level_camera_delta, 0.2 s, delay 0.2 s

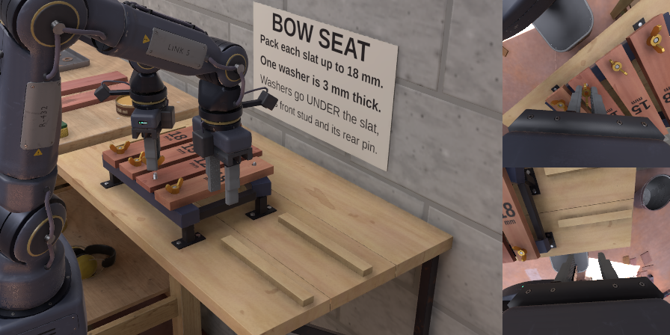R -51 563 1034, 0 100 0, 56 0 -83, 45. L -195 608 1237, 0 100 0, 9 0 100, 16. Base. Camera 735, 0 45 89, 100 1 0

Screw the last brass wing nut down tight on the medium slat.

R500500500 L501511500500500500484 B500500500
